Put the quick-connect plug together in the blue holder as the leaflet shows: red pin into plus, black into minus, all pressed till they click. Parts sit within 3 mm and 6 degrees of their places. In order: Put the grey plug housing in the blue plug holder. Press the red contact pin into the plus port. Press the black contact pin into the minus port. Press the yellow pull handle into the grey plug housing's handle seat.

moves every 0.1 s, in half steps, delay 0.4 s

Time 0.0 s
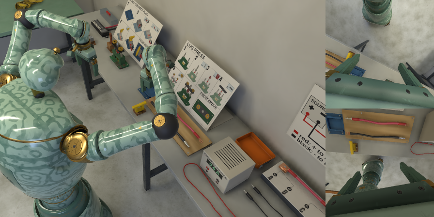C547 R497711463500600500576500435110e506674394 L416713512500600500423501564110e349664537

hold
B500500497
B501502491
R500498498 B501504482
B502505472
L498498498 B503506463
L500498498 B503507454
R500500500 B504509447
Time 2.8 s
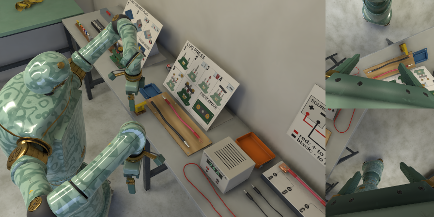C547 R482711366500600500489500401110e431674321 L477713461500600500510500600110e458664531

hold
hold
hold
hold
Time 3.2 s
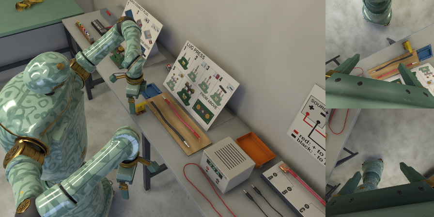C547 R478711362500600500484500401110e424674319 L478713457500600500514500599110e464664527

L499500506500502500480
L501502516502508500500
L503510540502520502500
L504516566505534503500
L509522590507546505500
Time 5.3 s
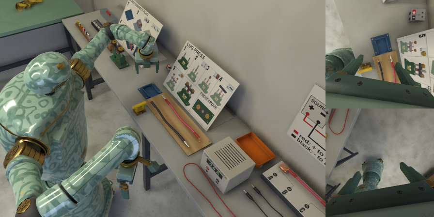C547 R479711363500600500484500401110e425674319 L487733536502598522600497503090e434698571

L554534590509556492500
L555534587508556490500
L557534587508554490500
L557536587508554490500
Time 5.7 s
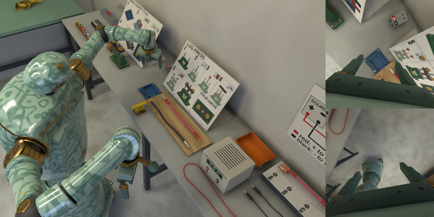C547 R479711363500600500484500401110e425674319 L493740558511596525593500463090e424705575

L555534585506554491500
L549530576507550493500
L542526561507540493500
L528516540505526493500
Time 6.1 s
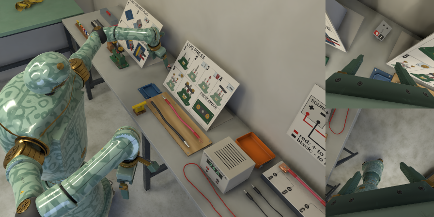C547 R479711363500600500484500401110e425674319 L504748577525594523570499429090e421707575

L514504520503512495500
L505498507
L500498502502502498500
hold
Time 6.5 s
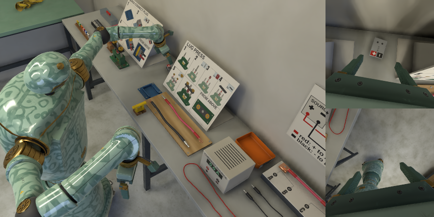C547 R479711363500600500484500401110e425674319 L515756594536592515540499408090e424706575

hold
hold
hold
L500502500500500500488
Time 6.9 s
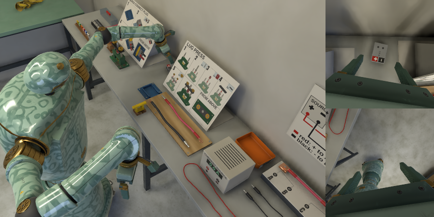C547 R479711363500600500484500401110e425674319 L517756596538591514534500406090e425706574

L502508502
L507524503
L511540506498498500500
L516548507
L517552505
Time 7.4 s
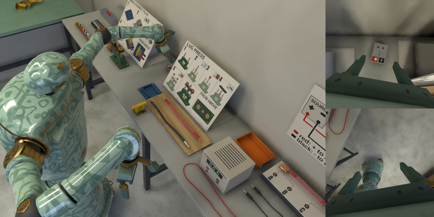C547 R479711363500600500484500401110e425674319 L517757597539591514534500406078e425706574

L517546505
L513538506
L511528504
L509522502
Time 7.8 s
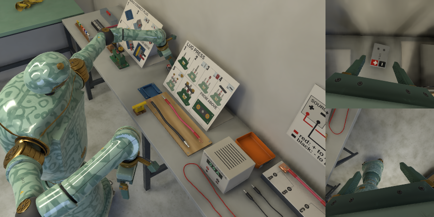C547 R479711363500600500484500401110e425674319 L520766598538591514535500406078e429707573

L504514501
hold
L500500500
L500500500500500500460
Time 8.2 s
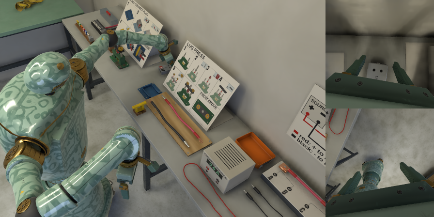C547 R479711363500600500484500401110e425674319 L523774599538591514535500406078e434708572

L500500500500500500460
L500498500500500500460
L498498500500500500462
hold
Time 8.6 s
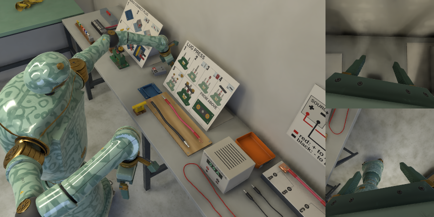C547 R479711363500600500484500401110e425674319 L523775599538591514535500406078e435709571

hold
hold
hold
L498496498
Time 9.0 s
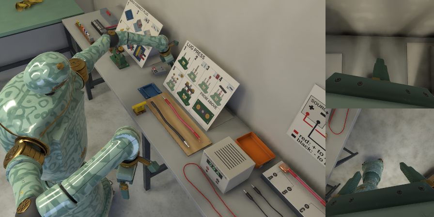C547 R479711363500600500484500401110e425674319 L523775599538591514535500406000e435709571

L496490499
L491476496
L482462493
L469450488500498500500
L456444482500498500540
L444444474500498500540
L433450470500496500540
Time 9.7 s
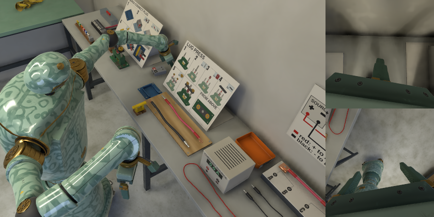C547 R479711363500600500484500401110e425674319 L522773599538591514535500406000e434708572

L427460471498496500540
L424472474498496502540e429512509
L429488479498498502517e433516502
L440500485498498502500e445514500
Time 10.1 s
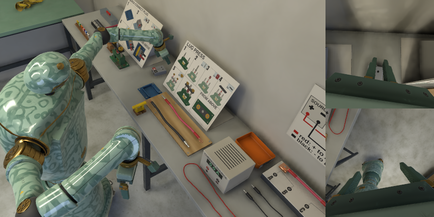C547 R479711363500600500484500401110e425674319 L513761595538591515536500407034e421707575

L462502491
L481500495
hold
L498500500500500500500
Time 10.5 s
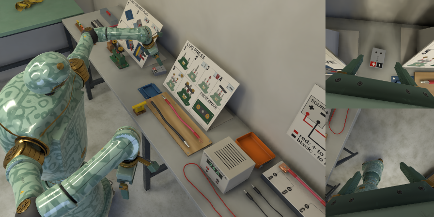C547 R479711363500600500484500401110e425674319 L498755589538591516539500408090e405710577

hold
hold
hold
L502504500500500500488
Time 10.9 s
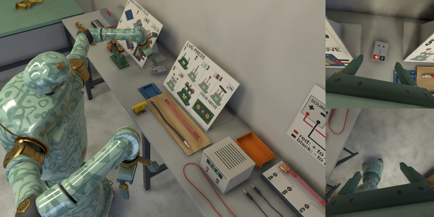C547 R479711363500600500484500401110e425674319 L492756587537591516539500408090e400711577

L504508501
L509522504
L515540505
L522550506
L524554508
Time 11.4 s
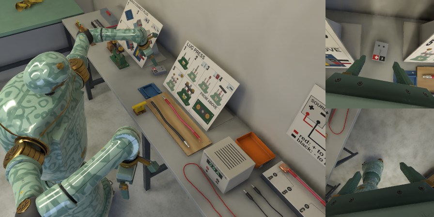C547 R479711363500600500484500401110e425674319 L493756588537591516539500408078e400711577

L520548508
L516540507
L511532506
L509522504
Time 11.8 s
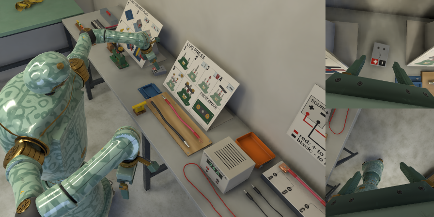C547 R479711363500600500484500401110e425674319 L497765589537592516540500408078e404710577

L504514501
L502506500
hold
hold
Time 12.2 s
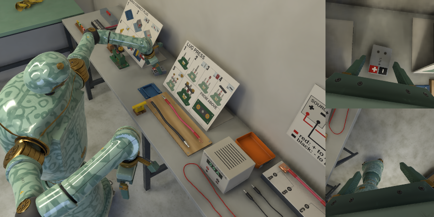C547 R479711363500600500484500401110e425674319 L500774591537591516540500408078e409710577

L500500500500500500460
L500500500500500500460
L498498500500500500460
L498498500500500500490
L500498500500500500490
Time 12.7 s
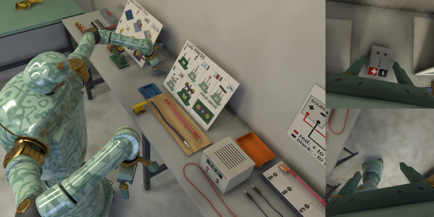C547 R479711363500600500484500401110e425674319 L501775591537591516539500408078e410710577

L500498500500500500490
hold
hold
hold
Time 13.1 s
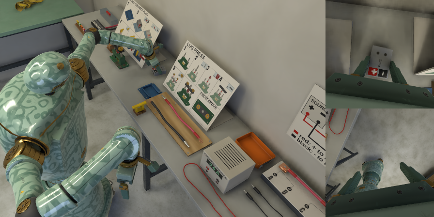C547 R479711363500600500484500401110e425674319 L501775591537591516539500408055e410710577

hold
L498496498
L495490497
L489474494500496500500
L484460489500492500500e478506502
L483456477500480500500e484506501
L486458468500466500500
L486464460498452500500
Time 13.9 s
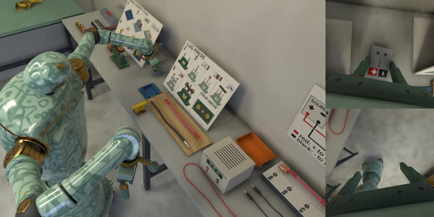C547 R479711363500600500484500401110e425674319 L500774590537591516540500408055e410709577

L489468455498444500500
L491472453500442502500
L489474451498440502500
L489474451498440500500
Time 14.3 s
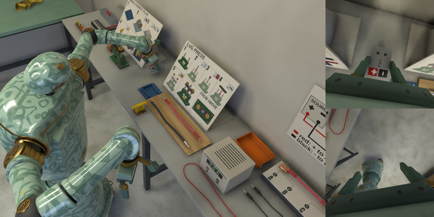C547 R479711363500600500484500401110e425674319 L497765585534591523557500418055e407710577

L488476449500440500500
L488486447500440502500
L490496445498440502500
L489506443498442502500
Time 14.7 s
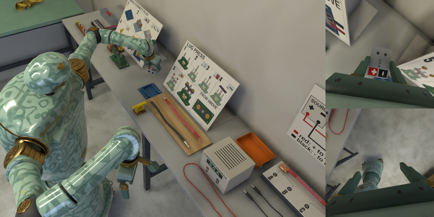C547 R479711363500600500484500401110e425674319 L495759575521592535587499451055e413708577

L487510441498440500500
L487512441498440500500e556492481
L489514443498442502500e551488480
L490518447500448502500
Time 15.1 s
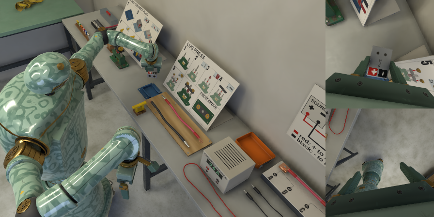C547 R479711363500600500484500401110e425674319 L492756563503592540600499494055e425707574

L489524455500456500500
L492528471498472500500
L497530484498486500500
L499522494
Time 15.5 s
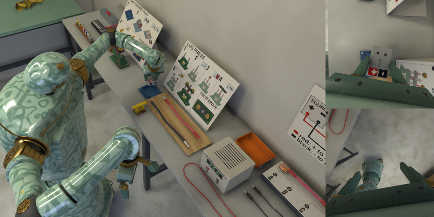C547 R479711363500600500484500401110e425674319 L490759551486592537593499537055e437705570

L500510498
hold
hold
hold
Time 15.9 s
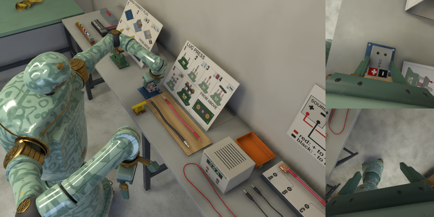C547 R479711363500600500484500401110e425674319 L489766545479592534584500554055e442706568

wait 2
L500500500
L500504500502498500500
L502512500
L504518499
L502520500
L500520500
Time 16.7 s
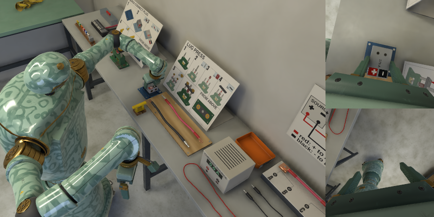C547 R479711363500600500484500401110e425674319 L489767545479592533584500554055e443706568

L500520500
L500518500
L500510500
L498504498
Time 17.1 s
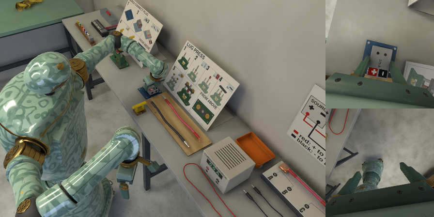C547 R479711363500600500484500401110e425674319 L490771545479592534584499554055e444707567

hold
hold
L498504500498500498519
hold
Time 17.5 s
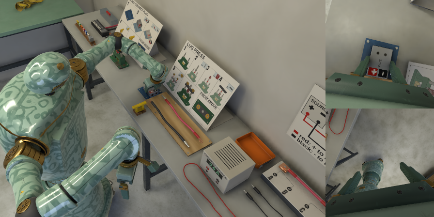C547 R479711363500600500484500401110e425674319 L490774545479591534584499554055e444708566

hold
hold
hold
hold
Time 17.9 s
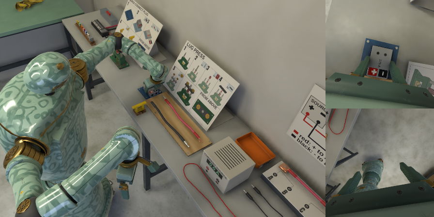C547 R479711363500600500484500401110e425674319 L490774545478591535584499554064e445709566

hold
L500496498
L503490495
L512478486495500497500
L526466475491500494474
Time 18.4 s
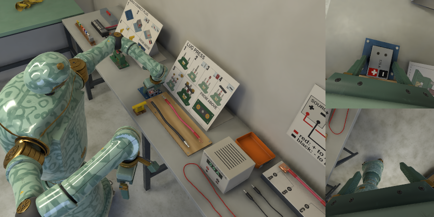C547 R479711363500600500484500401110e425674319 L490775545479592534584499554074e444709567

L547466459477500486500
L567474447465500478500
L571482446463500476500
L564486451465500478500
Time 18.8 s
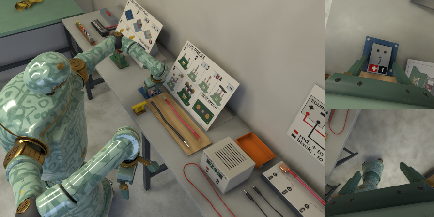C547 R479711363500600500484500401110e425674319 L492771543481593532584499554074e445708566

L541490468477500486500
L520496486488500492500
hold
hold
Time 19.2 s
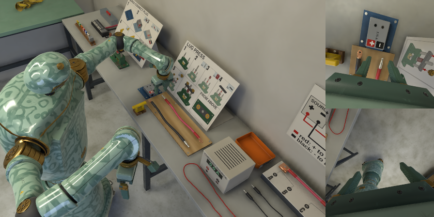C547 R479711363500600500484500401110e425674319 L506766532495599509584499555048e447707565

hold
hold
hold
L501502496500500500477
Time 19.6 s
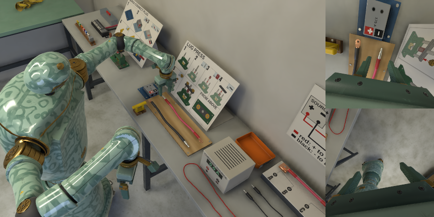C547 R479711363500600500484500401110e425674319 L510765529500600501584499555048e448708564

L503506493
L509516484498502500500
L514528475
L512534477
L509532484
L505526493
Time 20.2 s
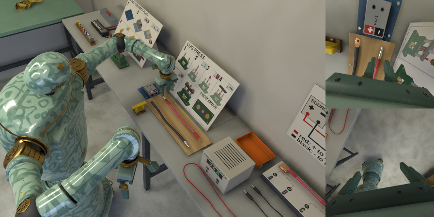C547 R479711363500600500484500401110e425674319 L511767528500600501584500554025e449708564

L499520496
L498512500
L500504500
hold
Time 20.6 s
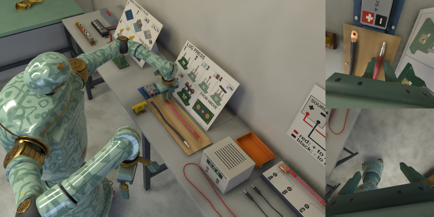C547 R479711363500600500484500401110e425674319 L514774523500600500584500554025e453711561

L498500500
L498500500500500500475
hold
hold
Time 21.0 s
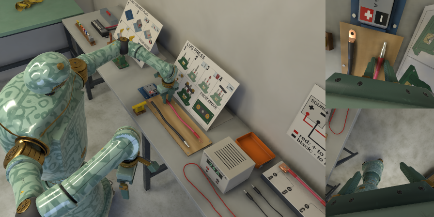C547 R479711363500600500484500401110e425674319 L514776523500600500584500554025e453712560

hold
hold
hold
L498498500
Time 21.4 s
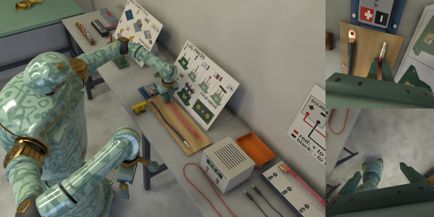C547 R479711363500600500484500401110e425674319 L514776523500600500584500554013e453712560

L496498499
L487496494
L478496492
L471496489
L467498488
L468498490
L468500492
L472500501
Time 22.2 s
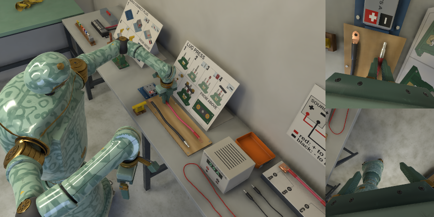C547 R479711363500600500484500401110e425674319 L511776522500600500584500554013e452712561

L477500508
L485500509
L493500505
L498498502
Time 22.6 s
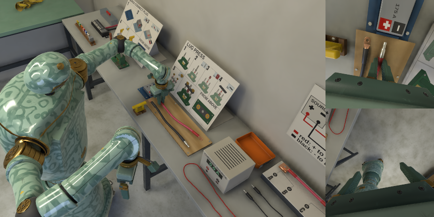C547 R479711363500600500484500401110e425674319 L504776520500600500584499554013e448711564

hold
hold
hold
hold
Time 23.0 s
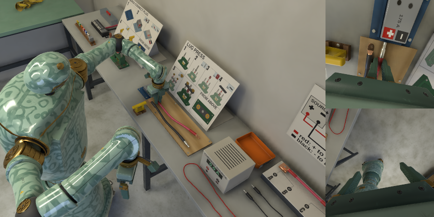C547 R479711363500600500484500401110e425674319 L501776521500600500584500554013e445711566

L497498505
L496498509
L490498514500498498500
L486498521
L484498525500500500500
L484500525
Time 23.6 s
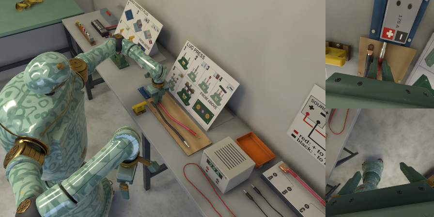C547 R479711363500600500484500401110e425674319 L501776522500600500584500554013e445711566

L484500523
L482500526
L482500526
L479500530
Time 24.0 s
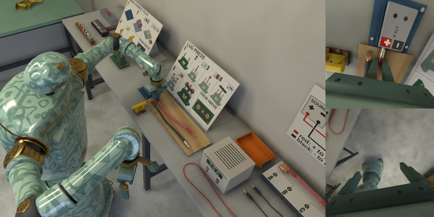C547 R479711363500600500484500401110e425674319 L499776526501600500584499555013e441711568

L483500528
L486500521
hold
L492502512
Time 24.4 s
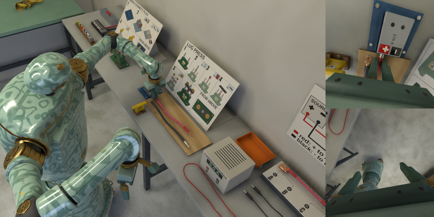C547 R479711362500600500484500401110e424674319 L496776529502600499584499554013e437710570

L494502511
L495502507
L496500503
L500500498
